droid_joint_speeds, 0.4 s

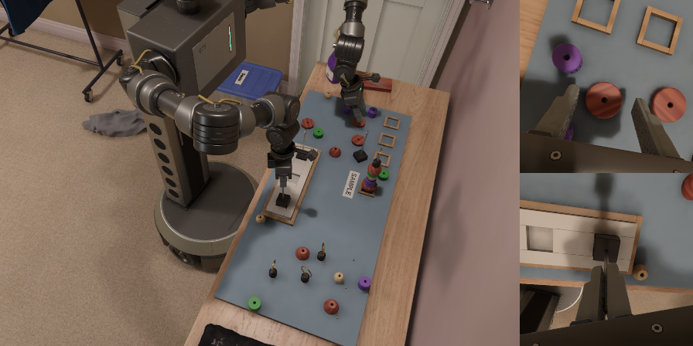R joints 113 22 -118 116 -68 6 -30, 488 -185 144, 9 -7 -99, 51 -85 11, 4. L joints 103 33 -124 113 -62 -25 2, 558 279 73, 41 11 -91, 26 -97 0, 58. Torso joints 750. Camera 825 -878 1236, -31 51 -81, 86 52 0

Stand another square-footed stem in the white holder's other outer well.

[-0.01, -0.01, 0.01, 0.03, 0.00, -0.02, 0.04, 1.00, 0.00, 0.00, 0.00, 0.00, 0.00, 0.00, 0.00, 0.47, 0.000]
